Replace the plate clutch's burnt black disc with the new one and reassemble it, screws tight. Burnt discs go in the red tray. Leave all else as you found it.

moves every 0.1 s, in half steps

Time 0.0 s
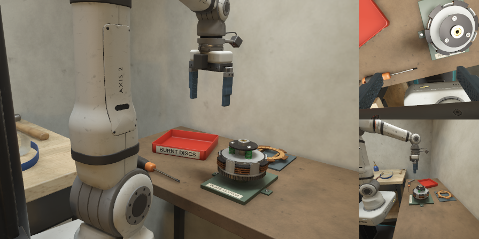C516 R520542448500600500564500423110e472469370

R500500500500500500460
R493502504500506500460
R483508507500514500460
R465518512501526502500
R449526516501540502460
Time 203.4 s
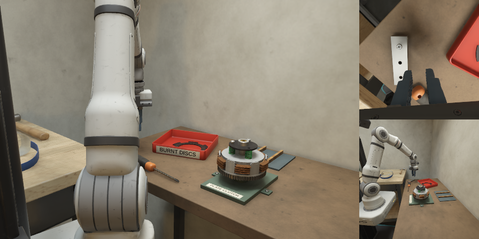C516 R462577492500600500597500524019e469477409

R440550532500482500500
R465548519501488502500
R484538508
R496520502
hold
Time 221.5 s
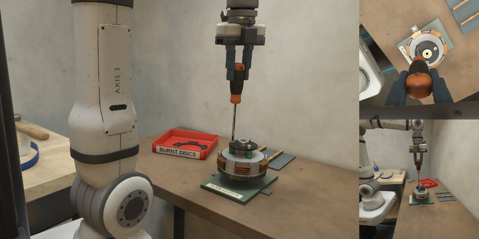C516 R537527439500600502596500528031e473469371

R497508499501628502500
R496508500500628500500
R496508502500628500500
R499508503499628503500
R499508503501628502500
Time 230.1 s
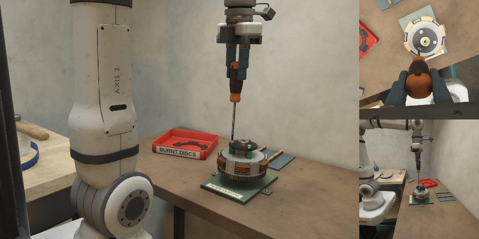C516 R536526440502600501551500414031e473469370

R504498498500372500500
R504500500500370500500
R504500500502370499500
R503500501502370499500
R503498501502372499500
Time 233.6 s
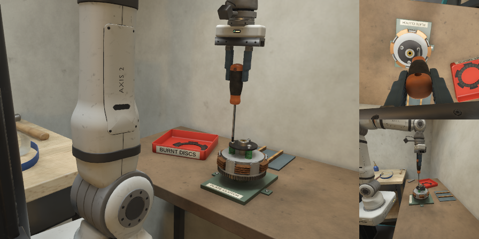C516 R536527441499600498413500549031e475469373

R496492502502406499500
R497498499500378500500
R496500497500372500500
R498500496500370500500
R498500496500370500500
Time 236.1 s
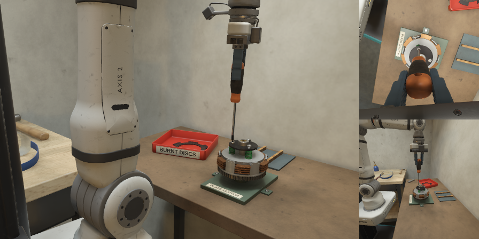C516 R537526440498600500535500594031e474469372

hold
R502500499
R502502499
R502508499
R500514500500508500500
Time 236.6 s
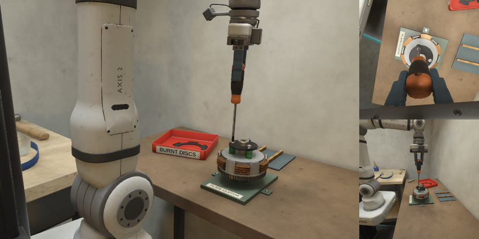C516 R537527440498600500535500594031e475469372

R499510498500550500500
R498506496500596500500
R499506498500622500500
R499506498498628501500
R497506499498630501500
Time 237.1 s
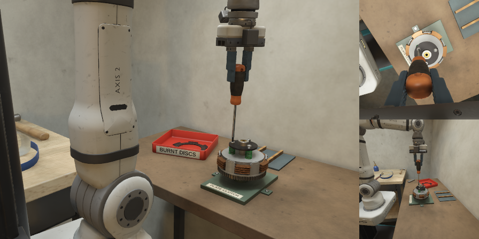C516 R537527439500600502589500545031e473469371

R497506499498632501500
R497506499500632500500
R497506499501632502500
R496506502501630502500
R496506502501630502500
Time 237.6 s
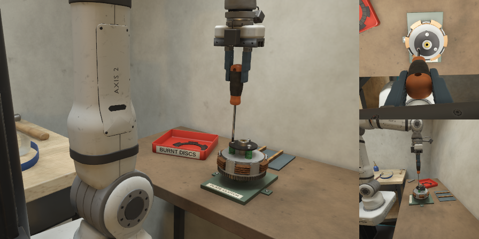C516 R536527439502600501573499432031e472469370

R497506504499630503500
R497506504501632502500
R497506504501632502500
R497506504500630500500
R500506504501630502500
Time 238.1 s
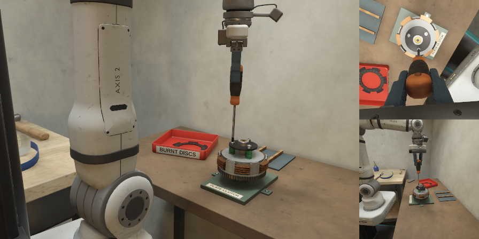C516 R536527440503600499482500402031e473469371

R500506504501630502500
R502506504501632502500
R500506504500632500500
R502506504500632500500
R502506504500630500500
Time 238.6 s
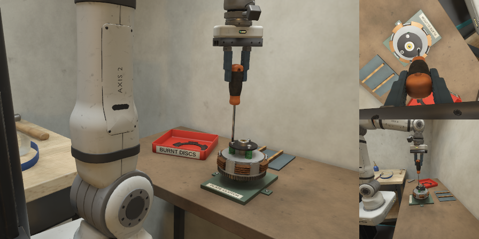C516 R536527440501600497404500473031e474469372

R504506503501630502500
R504504503500622500500
R503498501500582500500
R500490500500528500500
R500488500502458499500
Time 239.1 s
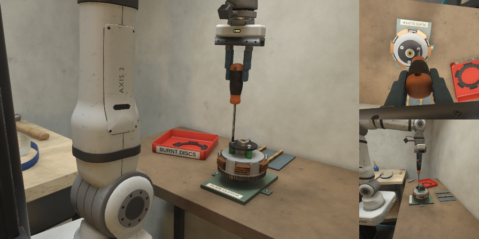C516 R536527441499600498412500547031e475469373

R497492499502406499500
R496498500500378500500
R497500499500372500500
R499500498500370500500
R498498496500372500500
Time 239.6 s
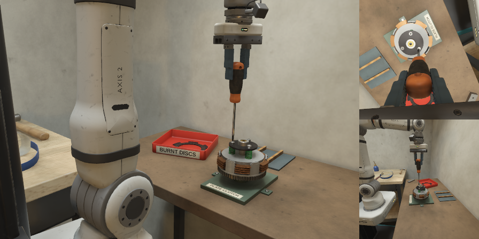C516 R536526441501600498410500457031e474469372

R498498496500372500500
R498500496500370500500
R500500496500370500500
R501500497500370500500
R501498497500372500500
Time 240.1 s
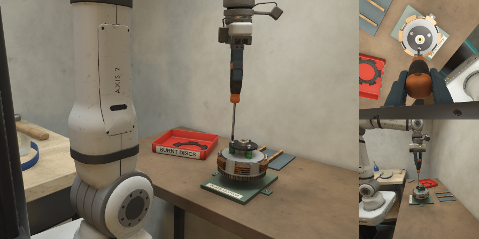C516 R536526440502600500509500400031e473469370

R501500497500370500500
R503498496500370500500
R504500498500370500500
R504500500500372500500
R503500501500372500500
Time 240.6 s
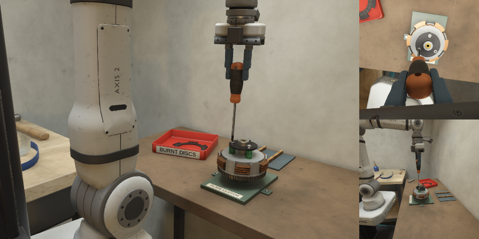C516 R536526439501600502589500454031e473469370

R503498501500370500500
R503498501500370500500
R503500501502370499500
R503500501502370499500
R501500502500370500500
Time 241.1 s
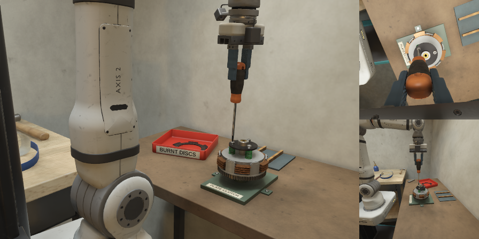C516 R537526439499600501573500568031e474469371

R500500504500380500500
R500508504500420500500
R500514500502474499500
R501512497500542500500
R498506496500596500500
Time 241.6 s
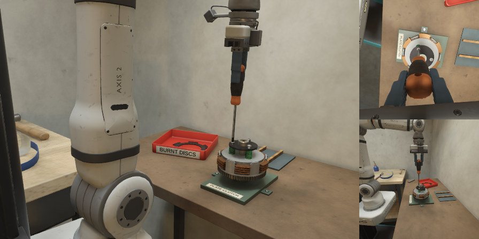C516 R537528440498600501553500585031e474469372

R499506498500624500500
R498506496500630500500
R497506499499632503500
R497506499499632503500
R496506500498632501500
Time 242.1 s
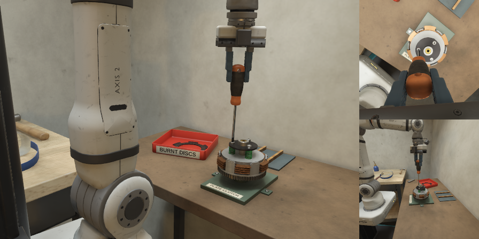C516 R537528439501600502600499491031e473469371

R496506500501632502500
R496506502501632502500
R498506501501630502500
R497506504501630502500
R497506504501632502500
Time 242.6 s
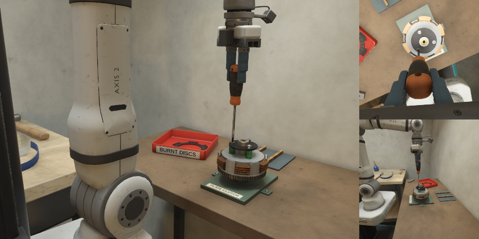C516 R536528439503600500537499407031e473469370

R497506504501632502500
R497506504501632502500
R500506504501632502500
R500506504501632502500
R500506504501632502500
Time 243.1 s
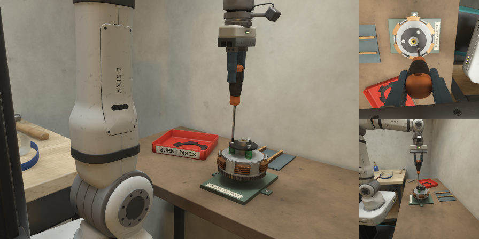C516 R536528440502600498433500426031e474469371

R500506504502632499500
R502506504500632500500
R504506503501632502500
R505506502501632502500
R503506501500622500500
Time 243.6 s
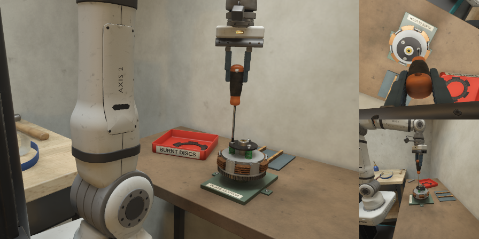C516 R536528440499600498404500528031e475469373

R501506502500582500500
hold
hold
R501506502500502500500
hold
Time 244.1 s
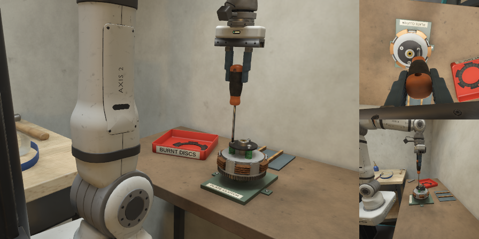C516 R536528441499600498414500550031e475469373

hold
R500496500
R500490500500494500500
R498488501500452500500
R497494499502406499500
R497498499502378499500
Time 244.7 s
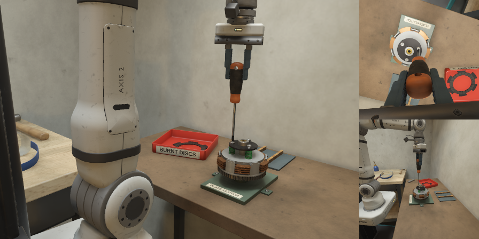C516 R536526441499600498405500532031e475469373

R496498497500372500500
R497498499500370500500
R499500498500370500500
R500500496500370500500
R500500496500370500500
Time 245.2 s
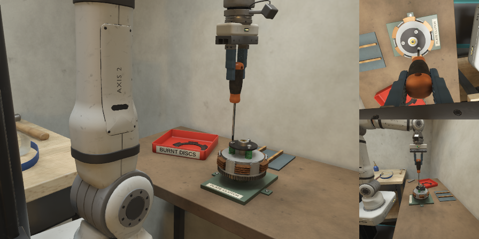C516 R536526440502600499437500422031e473469371

R500500496500372500500
R501500497500372500500
R501498497500370500500
R501498497500370500500
R502500499500370500500
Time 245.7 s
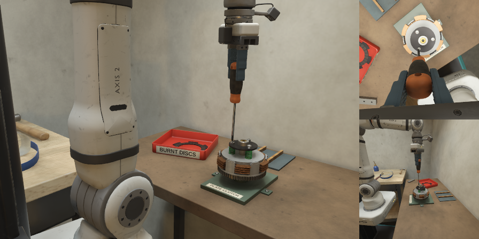C516 R536526439502600501541500409031e473469370

R504500498500370500500
R504500500500370500500
R504498500500372500500
R503498501500372500500
R503500501500370500500
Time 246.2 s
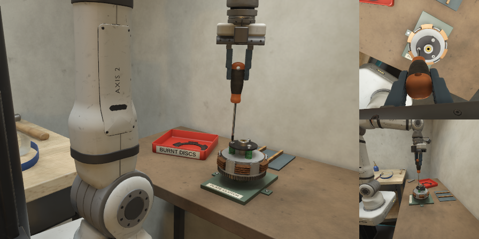C516 R537526439500600502600500496031e473469371

R501500502502370499500
R501500502502370499500
R501498502500370500500
R502500504500378500500
R502508504500420500500
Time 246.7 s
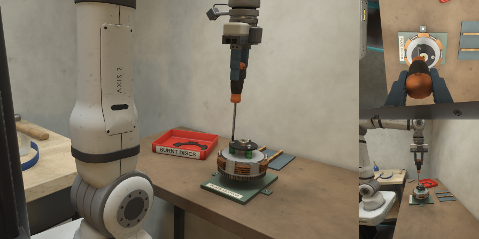C516 R537526440498600501557500582031e474469372

R498514501500474500500
R499512498500538500500
R499508498500584500500
R501506497501608502500
R499504498500614500500
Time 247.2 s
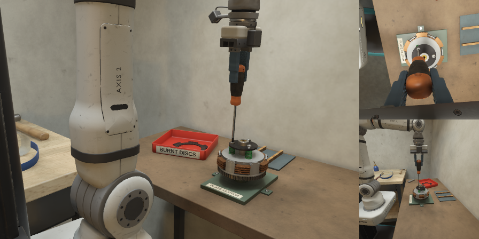C516 R537528440499600501566500575031e474469372

R497504499500616500500
R497504499500616500500
R497504499501616502500
R497504499501616502500
R497504499501616502500
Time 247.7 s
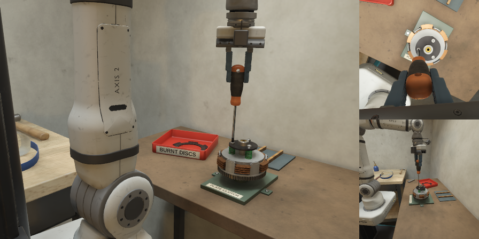C516 R537528439501600502599499487031e473469370

R496504500501616502500
R496504502501616502500
R496504502501616502500
R497504504501616502500
R497504504501608502500
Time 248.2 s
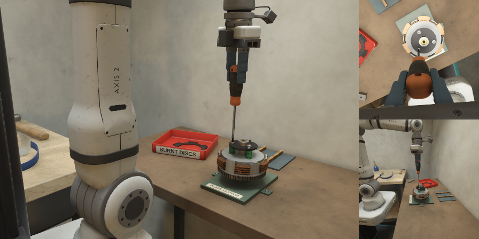C516 R536528439503600500535500406031e472469370

R499504503501572502500
R499504503501532502500
hold
hold
hold
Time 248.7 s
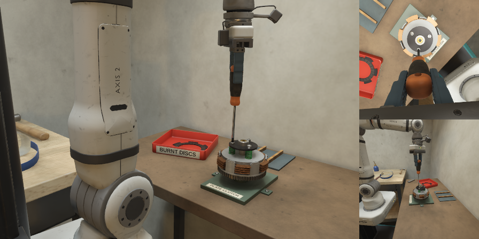C516 R536528440503600499505499400031e473469371

R498504501501534502500
R499504503501566502500
R499504503501584502500
R499504503501582502500
R499504503501556502500
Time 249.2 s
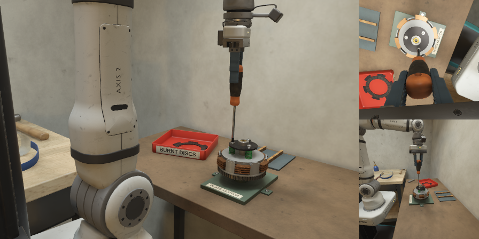C516 R536528440502600499466499406031e473469371

hold
R500504500500510500500
hold
hold
hold
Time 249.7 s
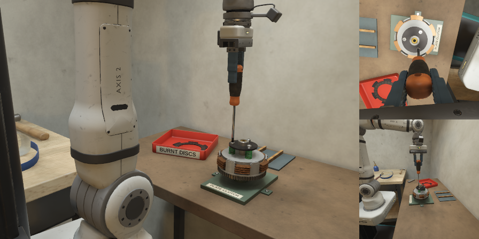C516 R535528440502600498452500412031e473469371

R500488500
R500472500501498502500
R503468496503460501500
R504476491503414501500
R510498490500386500500
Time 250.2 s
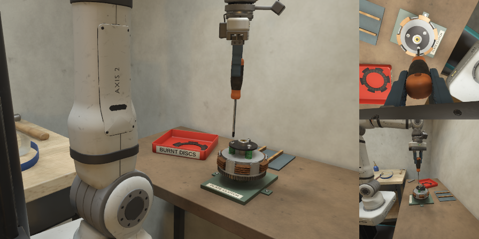C516 R536524439501600500487500401031e473469371

R515502490500380500500
R518500483500378500500
R521500480502378499500
R525500482499378498500
R526498481499380498500
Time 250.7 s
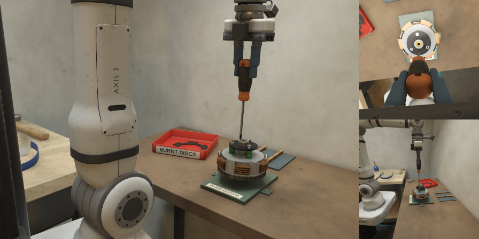C516 R541524435501600501579500438031e473469371

R525498482499380498500
R523500483500378500500
R518500488500378500500
R514500492500378500500
R510502497500378500500
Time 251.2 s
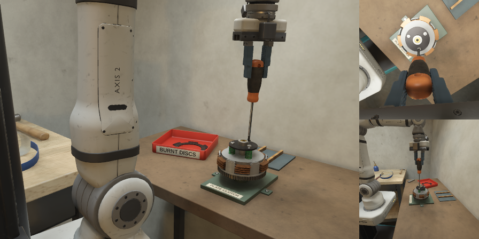C516 R546524432499600501596500527031e475469372

R504502500500378500500
R501502502502380499500
R499504503502380499500
R499504503500378500500
R499504503500378500500
